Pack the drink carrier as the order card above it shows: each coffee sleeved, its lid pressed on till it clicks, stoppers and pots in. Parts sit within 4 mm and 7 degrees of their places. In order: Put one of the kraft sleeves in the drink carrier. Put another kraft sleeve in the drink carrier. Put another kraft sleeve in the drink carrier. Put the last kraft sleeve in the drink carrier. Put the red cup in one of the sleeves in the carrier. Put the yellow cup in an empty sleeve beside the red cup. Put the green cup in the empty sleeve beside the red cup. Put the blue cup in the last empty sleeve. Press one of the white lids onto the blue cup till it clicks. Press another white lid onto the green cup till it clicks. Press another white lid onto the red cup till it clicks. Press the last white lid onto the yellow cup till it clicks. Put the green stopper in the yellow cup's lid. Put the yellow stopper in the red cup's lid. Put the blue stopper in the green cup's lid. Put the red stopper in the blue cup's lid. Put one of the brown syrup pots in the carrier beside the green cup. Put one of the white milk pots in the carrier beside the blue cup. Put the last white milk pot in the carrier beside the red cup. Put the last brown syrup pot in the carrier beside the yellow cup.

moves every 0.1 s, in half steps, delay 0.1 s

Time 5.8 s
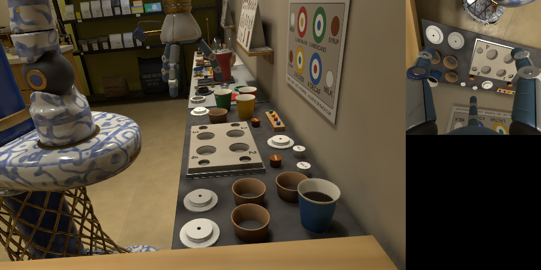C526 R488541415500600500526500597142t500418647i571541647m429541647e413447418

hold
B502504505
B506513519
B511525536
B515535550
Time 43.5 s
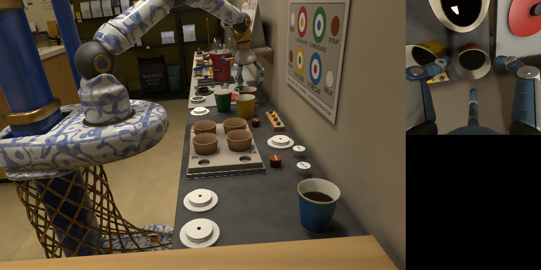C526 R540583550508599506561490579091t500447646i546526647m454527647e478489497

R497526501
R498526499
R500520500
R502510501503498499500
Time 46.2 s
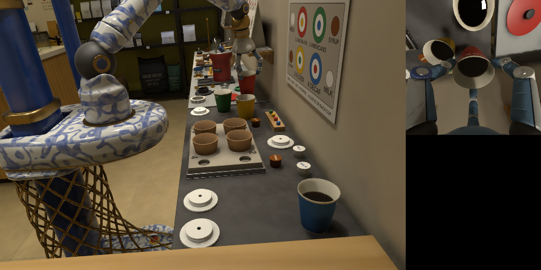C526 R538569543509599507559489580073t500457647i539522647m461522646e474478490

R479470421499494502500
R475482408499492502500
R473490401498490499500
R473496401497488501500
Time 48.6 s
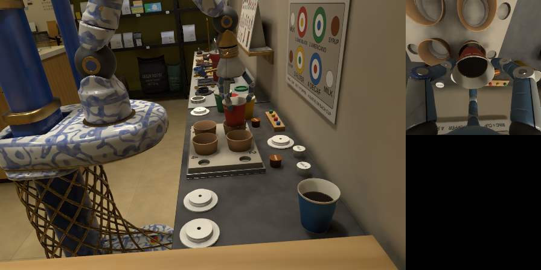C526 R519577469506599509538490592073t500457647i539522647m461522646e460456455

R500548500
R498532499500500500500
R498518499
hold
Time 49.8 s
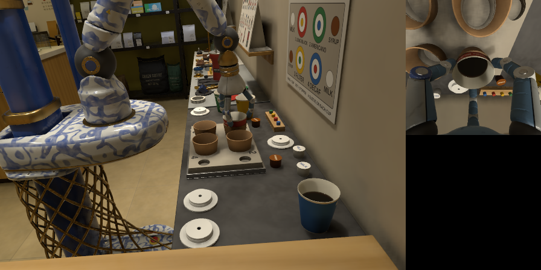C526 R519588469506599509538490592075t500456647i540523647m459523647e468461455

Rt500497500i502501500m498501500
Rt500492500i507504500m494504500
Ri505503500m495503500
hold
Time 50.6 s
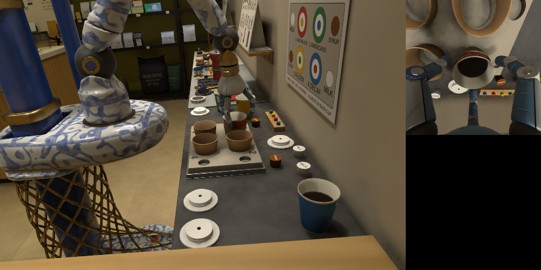C526 R519588469506599508538490592090t500447646i546527647m454526647e468461455

hold
R500490500497500501500
R500470500497500501500
R501460503497500503500
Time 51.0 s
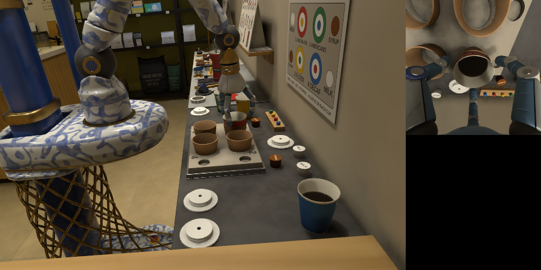C526 R519586469504600506538493592090t500447646i546527647m454526647e467460457

R502460507497500503500
R507468524
R515476548497500501500
R523488572497498503500
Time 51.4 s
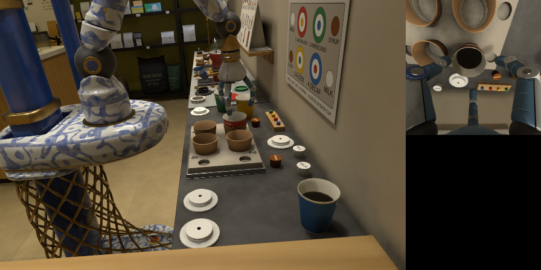C526 R520578473503600504538495592090t500447646i546527647m454526647e463458458

R527498590497498503500
R529504599497498501500
R529504604497496501500
R531506604497496501500
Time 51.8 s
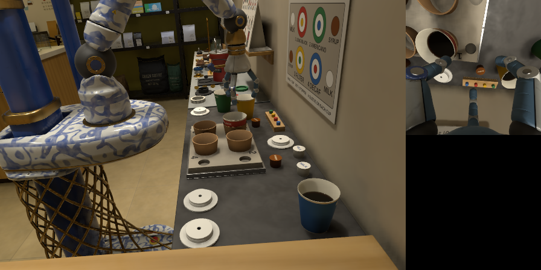C526 R526578493501600502536498593090t500447646i546527647m454526647e467462467

R530508602498496499500
R527510597500496500500
R524514587
R519520566
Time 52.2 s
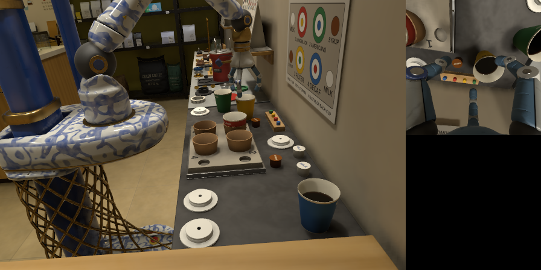C526 R532580516499600500534501594090t500447646i546527647m454526647e474471479

R512522538
R505518515
R501508503
R500500500
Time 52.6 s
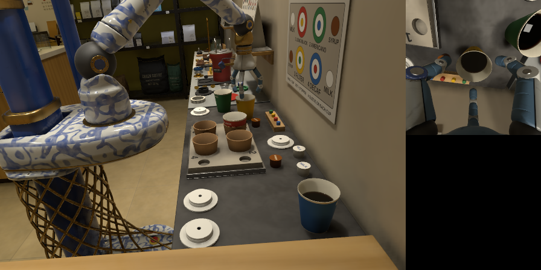C526 R534584523499600500534500594090t500447646i546527647m454526647e477478485

hold
hold
hold
R500510500
R499520502e502510513
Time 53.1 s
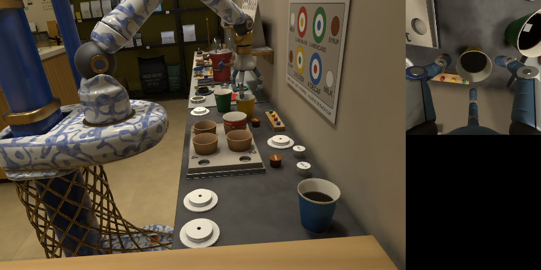C526 R534584523500600500534500594090t500447646i546527647m454526647e477478485

R499524502
R499524502500498500500
R501520498
R501512498
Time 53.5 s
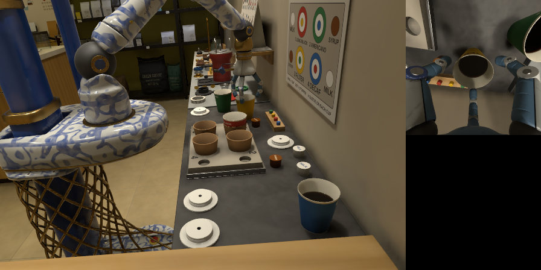C526 R534590524500600500533500594090t500447646i546527647m454526647e478480487

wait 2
R500500500
hold
Rt500503500i498499500m502499500
Rt500505500i496498500m504498500
Rt500505500
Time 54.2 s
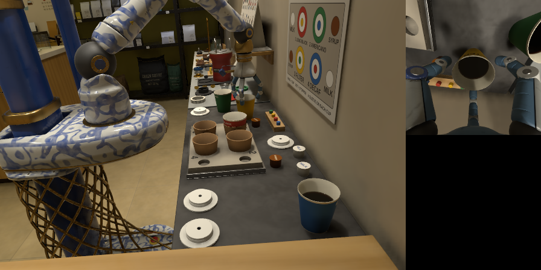C526 R534591523500600500533500594089t500448647i546526647m454526647e479481487

Rt500505500i496498500m504498500
Rt500505500i496497500m504498500
Rt500505500i496497500m504498500
Rt500505500i496497500m504498500
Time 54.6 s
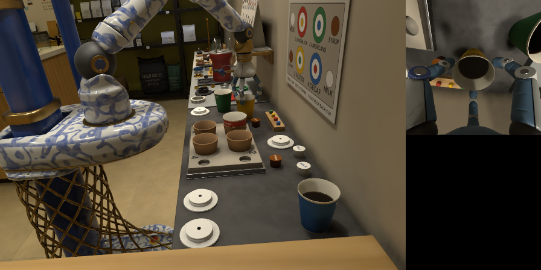C526 R534591523500600500533500594078t500454647i541523647m459523647e479481487

Rt500499500i496498500m504498500
Rt500501500i498499500m502499500
Rt500506499i493496499m507496499
Rt500511498i488493497m512493497
Rt500513498i485491497m515491497
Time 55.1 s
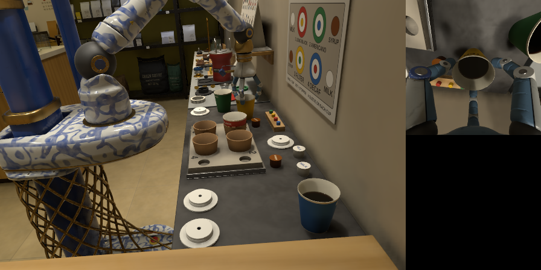C526 R534591523500600500533500594073t500456647i539522647m461522647e479481487

R498496499
R494484494m514492497
R489470483500498500500
R473458463500494500500
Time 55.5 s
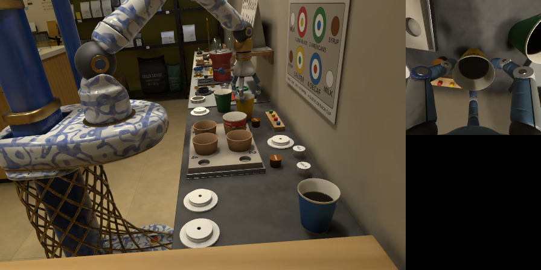C526 R534589522500600500533500594072t500457646i538522646m462522647e478480487

R457452442500492500500
R444452429500490500500
R440458424497486501500
R439460421497486501500
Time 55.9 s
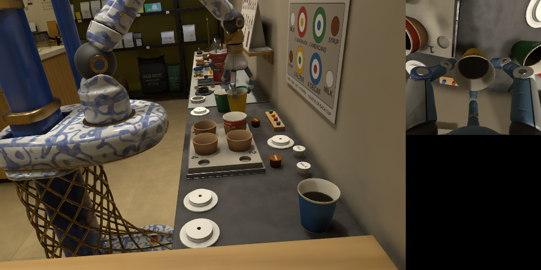C526 R524579509501600501526499596072t500457647i538522646m462522647e470467478

R439460421499486502500
R438460418499484502500
R438464418499484502500
R438472418499484502500
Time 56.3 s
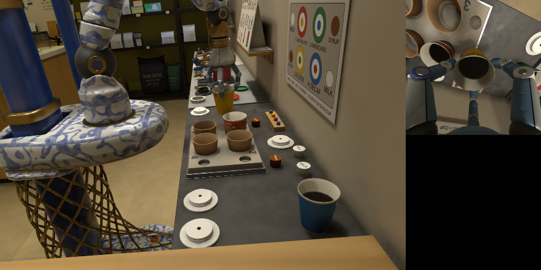C526 R510571491501600501515499599072t500457647i538522646m462522647e456456466

R438478418497484501500
R440490424497488501500
R449502433499490504500
R467510456
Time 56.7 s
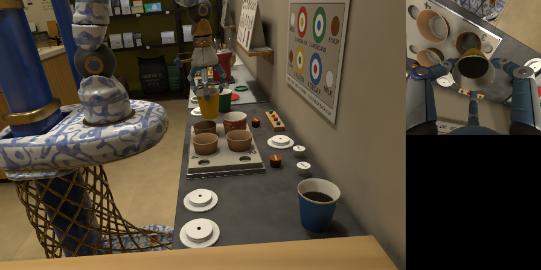C526 R497568474501600501505499600072t500457647i538522646m462522647e441449456

R483514477497498501500
R493510491
hold
hold
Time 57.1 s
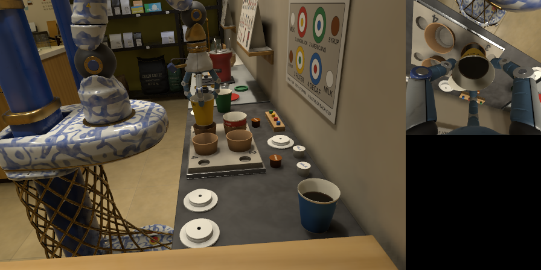C526 R494570469500600500503500600072t500457647i538522646m462522647e439449455

hold
hold
R499514496
R499532496
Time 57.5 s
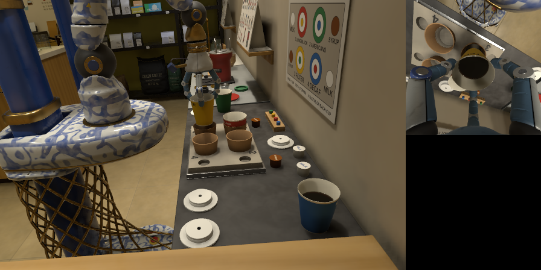C526 R494570469500600500503500600072t500457647i538522646m462522647e439449455

R501550498
R500560500
R500558500
R498548499
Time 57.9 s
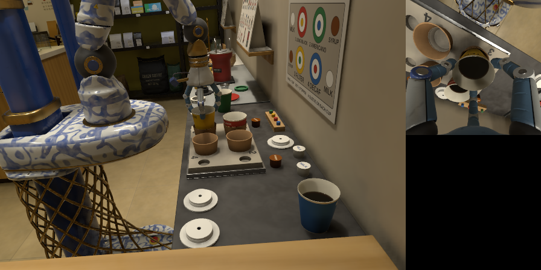C526 R494582469500600500503500600072t500457647i538522646m462522647e449451457

R498532499
R500518500
R500508500
hold
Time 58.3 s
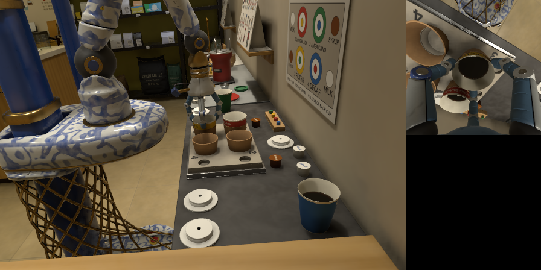C526 R494589469500600500503500600072t500457646i538522646m462522646e456455459

hold
Rt500506499i493495499m507495499
R500500500t500499500i500500501m500500501
Ri501500500m499500500
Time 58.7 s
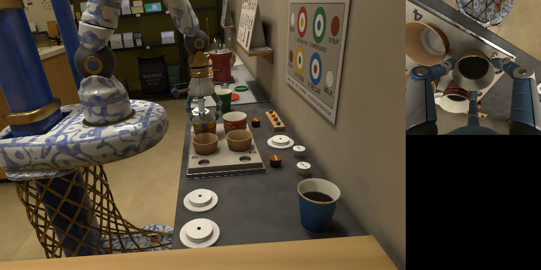C526 R494589469500600500503500600072t500456646i539522646m462522647e456455459

R500498500t500499500i501501500m499501500
Rt500498500i502501500m498501500
R500496500t500497500i502501500m498501500
R500480500t500491500i507504500m493504500
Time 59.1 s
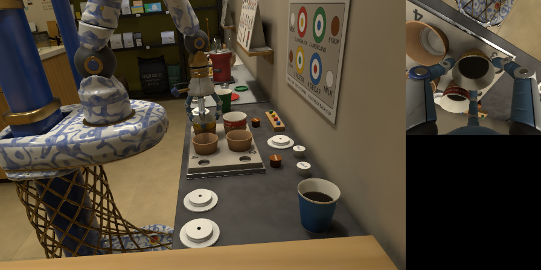C526 R494589469500600500503500600077t500454647i541523647m460523647e456455459

R499464502t500493500i505503500
R500462506
R505468517
R511474542
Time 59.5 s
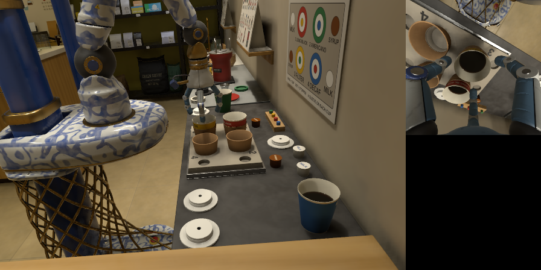C526 R494582470500600500503500600090t500447647i546526647m454527647e450452457

R516482567
R522492586
R527500599
R527504603
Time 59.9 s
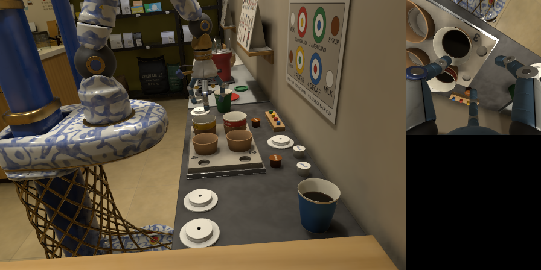C526 R498579486500600499503501600091t500447647i546526647m453527647e451453462

R525504604e528524552
R525504604e526526554
R526504605e526530552
R527504603e526532552
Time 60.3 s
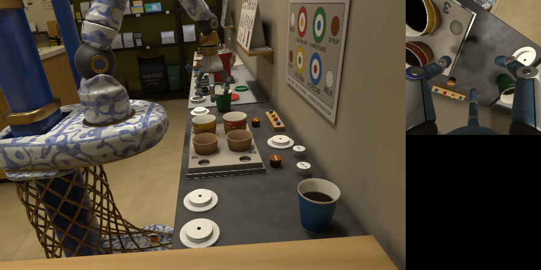C526 R503579509500600499503501600091t500447647i546526647m453527647e457458473

R525504602e524536553
R525504602
R527504603
R525508596
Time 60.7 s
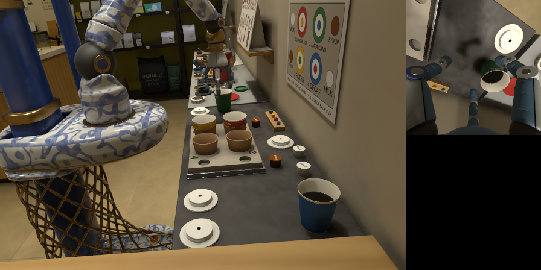C526 R509580533499600499503501600091t500447647i546526647m453527647e463467486

R520512581
R515514554
R508514531
R504510512
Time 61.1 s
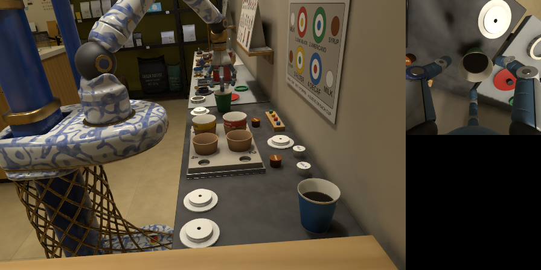C526 R512583548499600499503501600091t500447647i546526647m453527647e468477496

hold
hold
hold
hold
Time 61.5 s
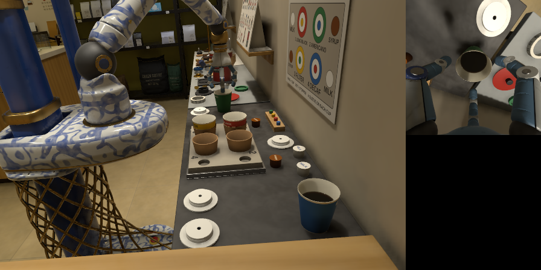C526 R513584549500600500503500600091t500447647i546526647m453527647e468478497

R498510499
R498520499
R500524500
R500524500
